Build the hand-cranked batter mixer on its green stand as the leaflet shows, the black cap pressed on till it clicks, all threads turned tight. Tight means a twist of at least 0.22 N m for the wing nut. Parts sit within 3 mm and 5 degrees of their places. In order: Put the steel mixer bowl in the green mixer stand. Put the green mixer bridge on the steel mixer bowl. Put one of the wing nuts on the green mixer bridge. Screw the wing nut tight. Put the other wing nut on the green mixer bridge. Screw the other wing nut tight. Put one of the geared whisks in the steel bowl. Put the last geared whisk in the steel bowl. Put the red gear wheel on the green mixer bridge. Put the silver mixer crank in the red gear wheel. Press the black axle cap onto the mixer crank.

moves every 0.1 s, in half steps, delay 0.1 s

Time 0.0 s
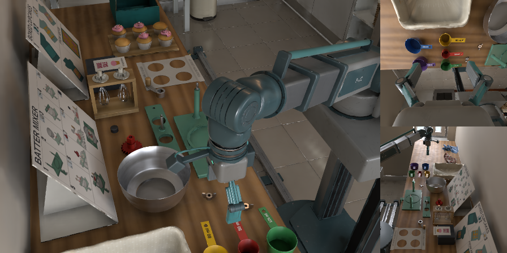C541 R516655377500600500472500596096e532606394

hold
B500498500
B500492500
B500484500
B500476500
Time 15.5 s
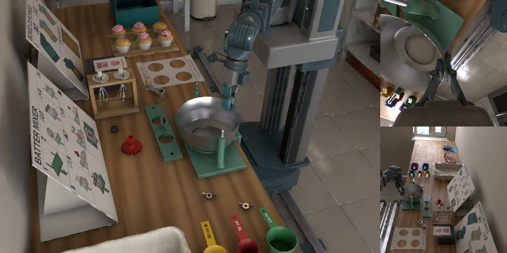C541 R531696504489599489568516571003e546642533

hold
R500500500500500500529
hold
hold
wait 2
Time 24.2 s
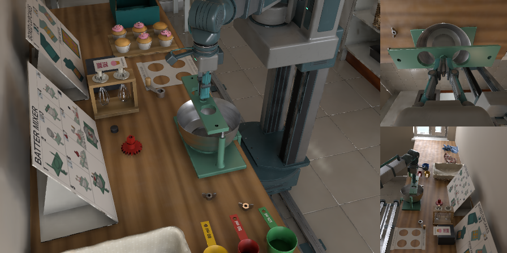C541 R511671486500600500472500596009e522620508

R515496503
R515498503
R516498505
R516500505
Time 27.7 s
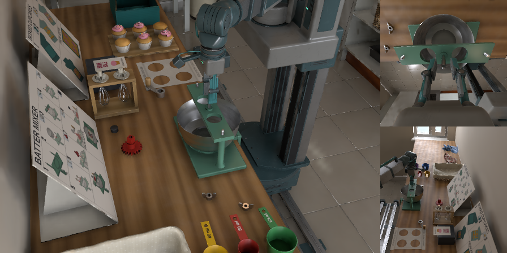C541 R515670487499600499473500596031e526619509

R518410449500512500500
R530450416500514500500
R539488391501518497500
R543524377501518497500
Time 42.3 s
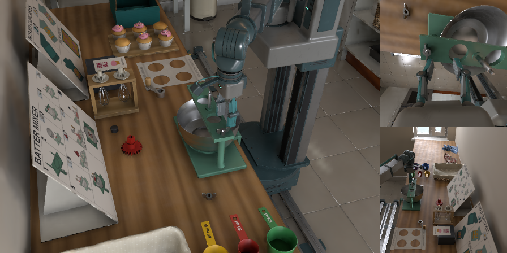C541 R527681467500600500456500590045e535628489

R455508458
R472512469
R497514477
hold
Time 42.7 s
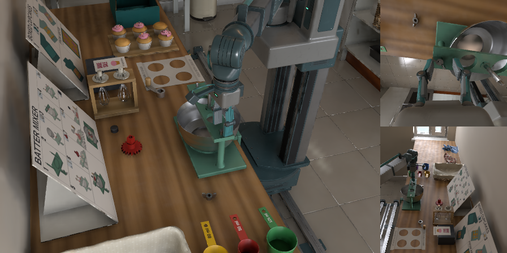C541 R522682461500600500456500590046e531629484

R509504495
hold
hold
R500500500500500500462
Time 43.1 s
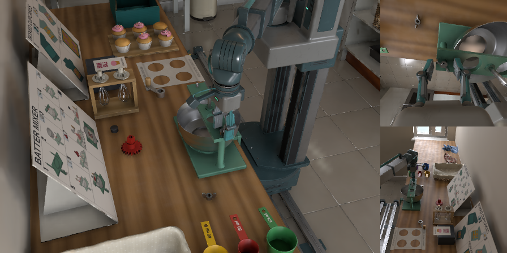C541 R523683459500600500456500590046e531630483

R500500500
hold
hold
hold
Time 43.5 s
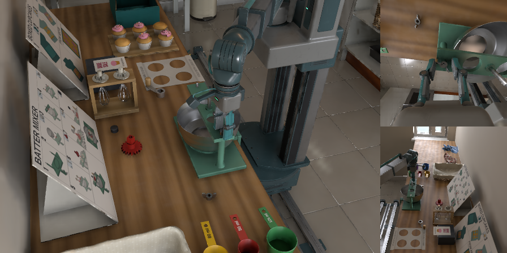C541 R523683459500600500456500590024e531630483

hold
hold
hold
hold
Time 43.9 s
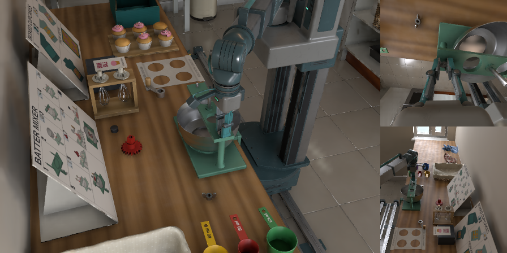C541 R523683459500600500456500590016e531630483

hold
R500500500500514500500
R500500500500530500500
R500500500500542500500
R500500500500548500500
R500500500500550500500
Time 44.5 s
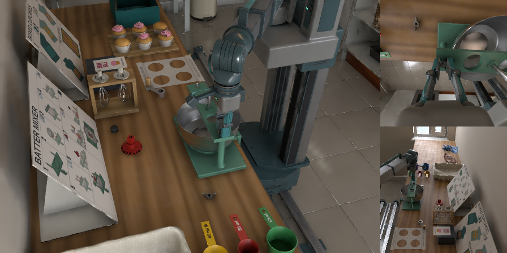C541 R523683459500600500466500594016e531630483

R500500500500550500500
R500500500500550500500
R500500500500550500500
R501500502500550500500
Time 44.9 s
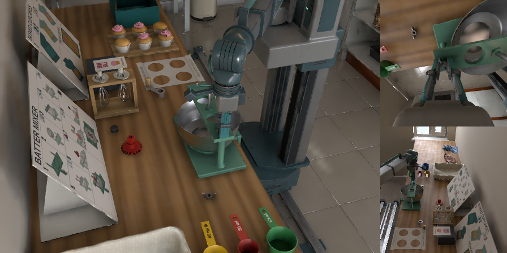C541 R523683459500600500492500600016e532630483

R501500502500550500500
R501500502500550500500
R501500502500552500500
R501500502500552500500
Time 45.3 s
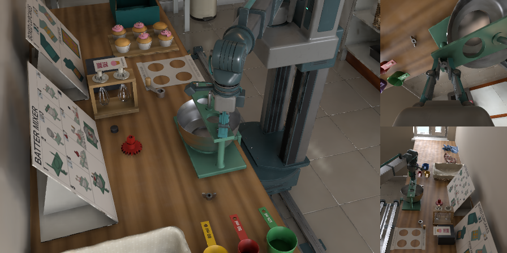C541 R523683459500600500518500598016e532630483

R501500502500550500500
R501500502500542500500
R501500502500532500500
R501500502500524500500
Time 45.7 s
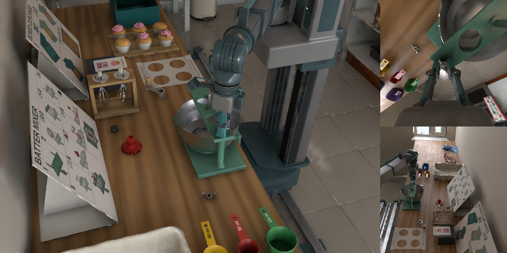C541 R523683459500600500543500591016e532630483

R500500500500492500500
hold
hold
hold
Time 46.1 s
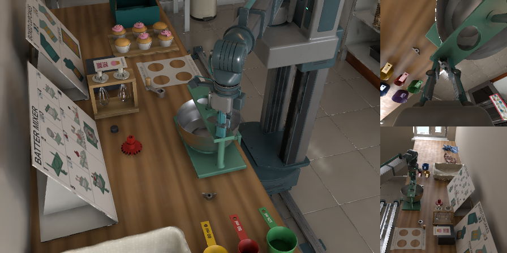C541 R523683459500600500545500589016e532630483

hold
R500500500500498500518
hold
hold
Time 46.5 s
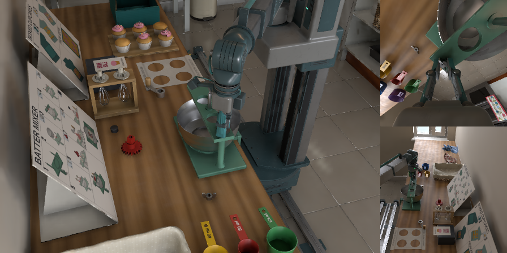C541 R523683459500600500543500590017e532630483

hold
hold
hold
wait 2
R500480500
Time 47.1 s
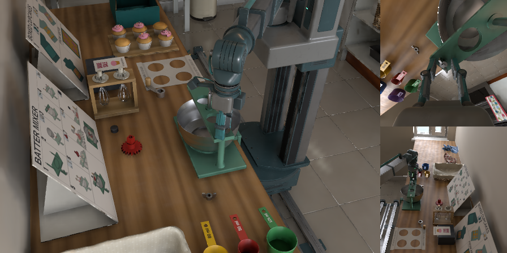C541 R523683459500600500543500590034e532630483

R499458498500500500497
R497434490500494500500
R492428477500488500500
R483452443500478500500
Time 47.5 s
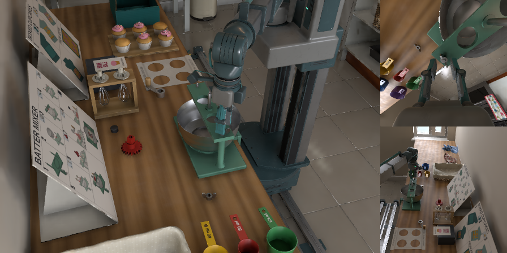C541 R523677459500600500542500591031e531626482

R474490412500472500500
R467536391502466499500
R465572387502462499500
R470600401500460500500
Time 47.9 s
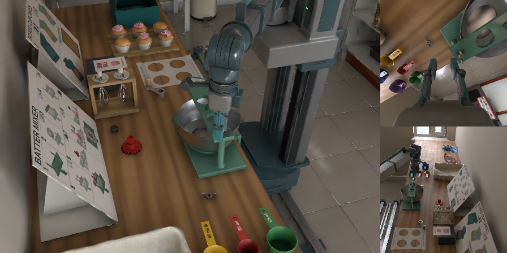C541 R519675446500600500528500596031e528622472

R474616417500460500500
R481628440500462500500
R487630459500464500500
R492614477497474499500
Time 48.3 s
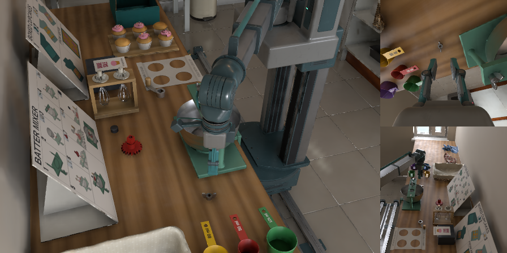C541 R515693433500600501507499600031e524636457

R497588490497484499500
R498554496
R500528500500496500500
hold
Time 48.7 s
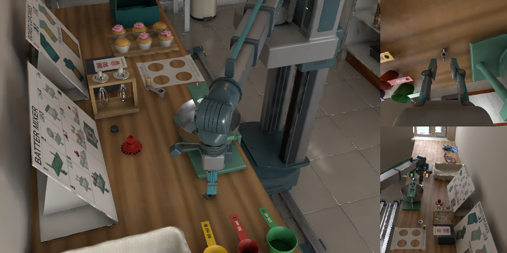C541 R515707431500600500497500600031e523650455

hold
hold
R498512501500502500500
R498524501
R498540501
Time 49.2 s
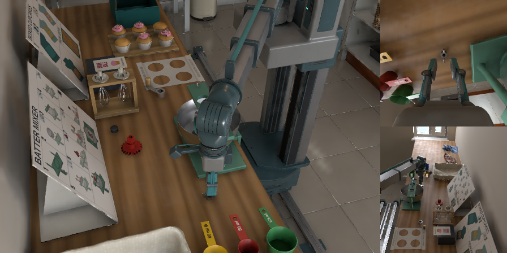C541 R515707431500600500497500600031e523651455

R498548501
R498548501
R498540501
R500526500
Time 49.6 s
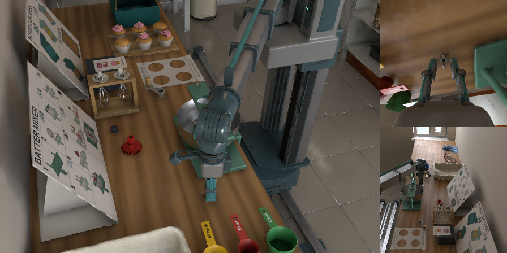C541 R514714431500600500498500600031e522656455

R500514500
hold
R500502500500500500477
R500500500
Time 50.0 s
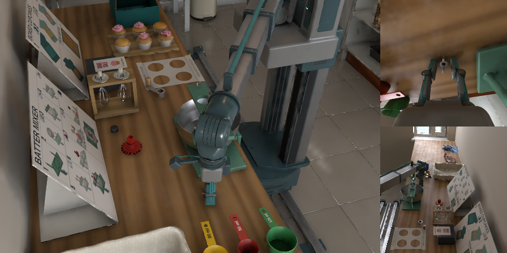C541 R514717431500600500498500600031e522659455

hold
hold
hold
hold
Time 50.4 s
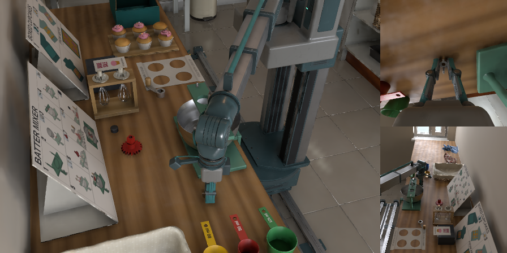C541 R514717431500600500498500600017e522659455

hold
hold
R498478501
R498454505500498500500
R494420519500496500500
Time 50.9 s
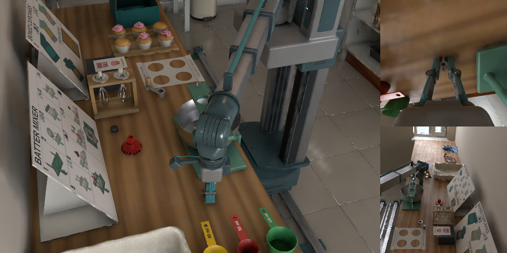C541 R514717431500600500498500600017e522659455

R488394538500492500500
R480382560500490500500
R474382584500488500500
R470394605500488500500
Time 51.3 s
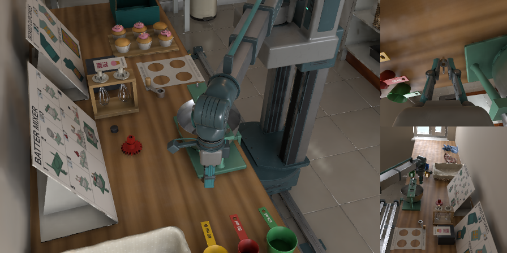C541 R512700437500600500494500600017e520643462

R469404616500488500500
R470418627500488500500
R474426634501490502500
R478436641503490501500
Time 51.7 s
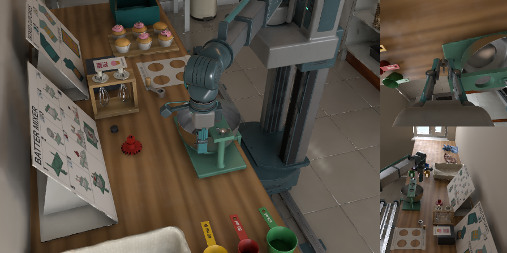C541 R508687452500600499488501599017e517633476

R482444645503490501500
R489452649502488499500
R494460650500488500500
R500466654500488500500
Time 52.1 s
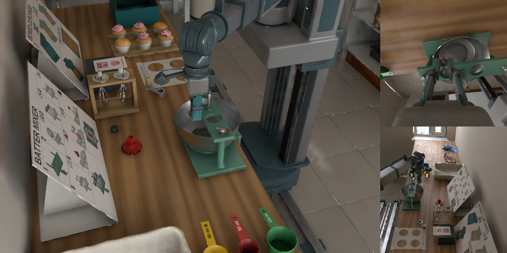C541 R505677477500600500482500598017e516624502

R505474654500488500500
R511484653502488499500
R515498644502488499500
R515510617
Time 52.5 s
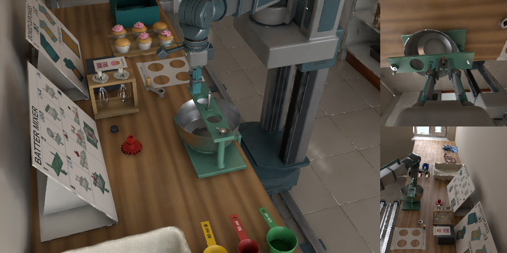C541 R505673501501600499475501597017e518622525

R514520586503494501500
R508520550
hold
hold
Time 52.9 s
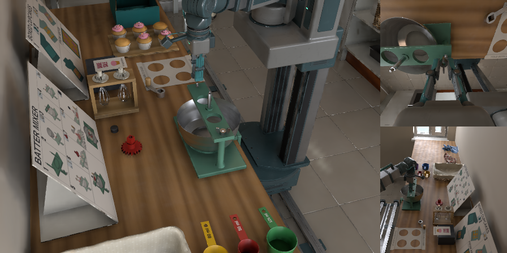C541 R507675514500600500472500596017e520624534

hold
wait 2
R500504500
R500508500
R500512500
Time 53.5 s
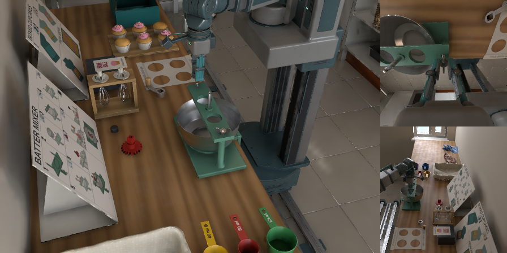C541 R507676515500600501472499596017e521625535

R500514500
R500514500
R500514500
R500514500
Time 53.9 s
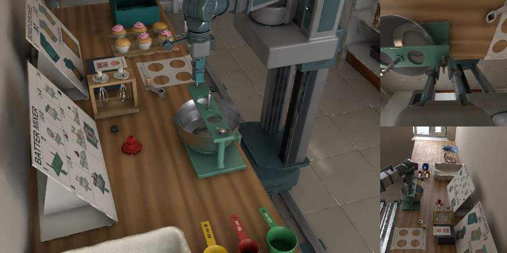C541 R507678515500600501472499596017e521626535

R500514500
R500514500
R502514499
R502514499
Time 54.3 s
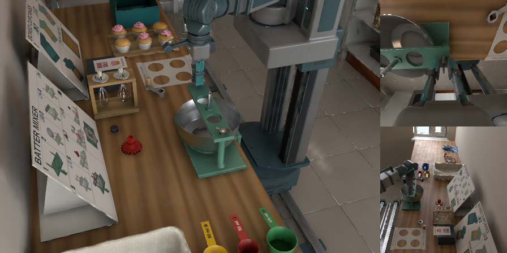C541 R507680515500600501472499596017e521628535

R500512500
R500508500
hold
hold
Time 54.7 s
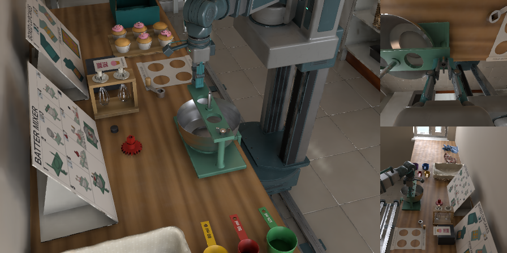C541 R507682515500600501472500596017e521630535

hold
R500502500498500501529
hold
hold
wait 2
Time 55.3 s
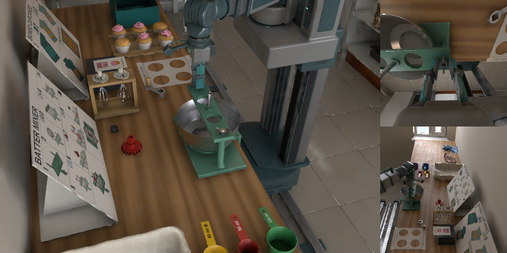C541 R508682515500600500472500596030e521630535

hold
R496498500
R471490502
R446482506
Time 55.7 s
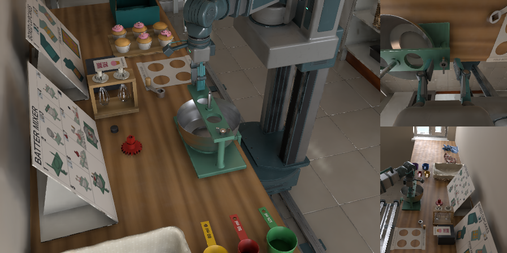C541 R507682515500600500472500596046e520630536

R442482519
R454490536
R474496557
R489500569
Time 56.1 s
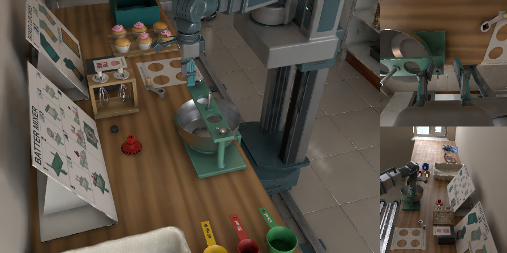C541 R499680519500600500472500596046e514628539

R514500560
R542500541
R565500524
R575502517
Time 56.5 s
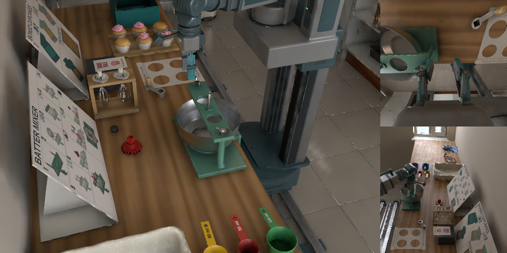C541 R501680526500600499472500596046e516628545

R563502498
R543500475
R525500446
R513500432
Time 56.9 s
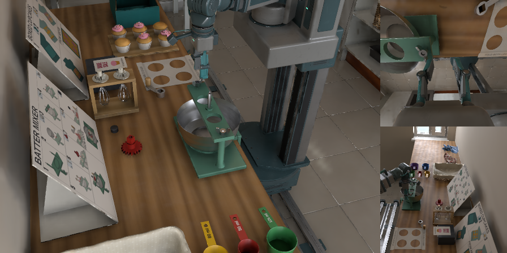C541 R511680526500600500472500596045e524629547

R484500440
R458500459
R434502474
R427502482
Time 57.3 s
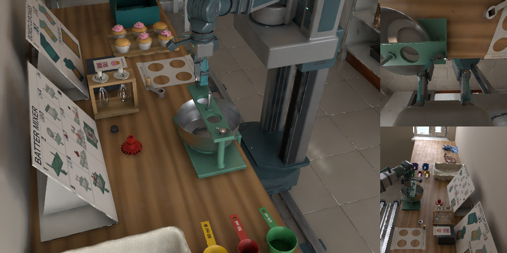C541 R507680517500600500472500596045e521628537

R436502500
R455500526
R475500554
R488500570
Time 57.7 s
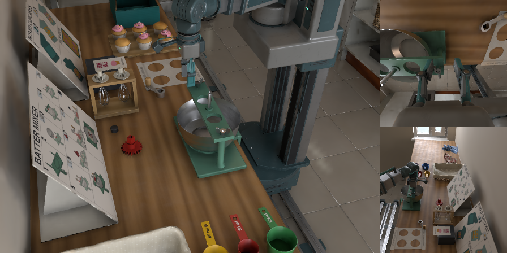C541 R499680518500600500472500596046e514628537

R514500560
R542500541
R565500524
R575500517
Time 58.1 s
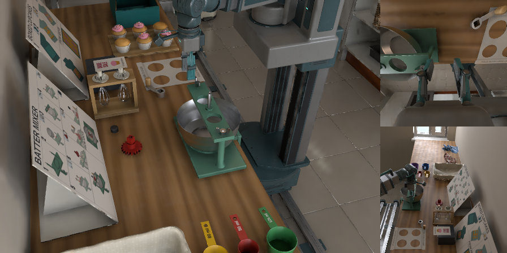C541 R501680526500600500472500596046e516629545

R563500498
R543502475
R525502446
R512502430
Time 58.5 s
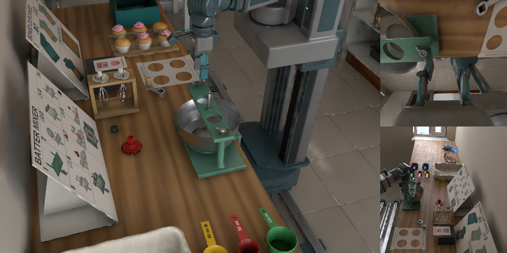C541 R511680525500600500472500596045e525629545

R486502440
R458500459
R437500475
R427500482
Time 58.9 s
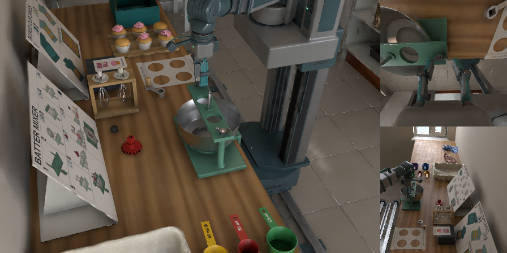C541 R508680517500600500472500596045e521629538

R435500501
R454500524
R475500554
R488500570
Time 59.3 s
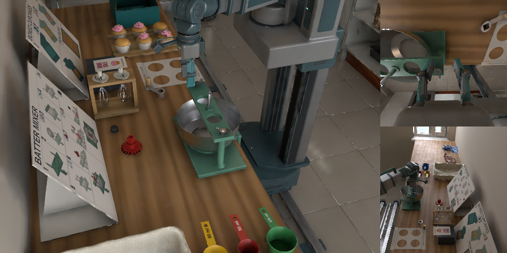C541 R499680518500600500472500596046e514628537

R514500560
R542500541
R565502524
R575502517
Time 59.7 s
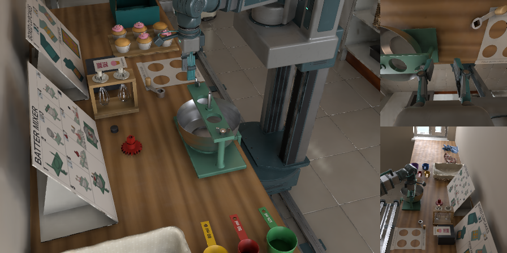C541 R501680526500600500472500596046e516629545

R563502498
R543500475
R525500446
R513500432
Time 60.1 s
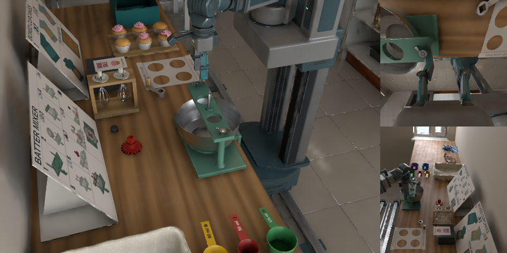C541 R511681525500600500472500596045e525629545

R486500440
R458500459
R434502474
R425502483
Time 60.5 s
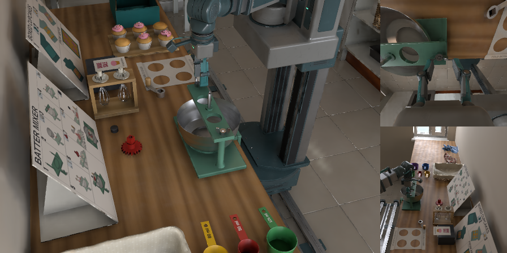C541 R509681518500600500472500596045e523629538

R436502500
R457500525
R475500554
R488500570
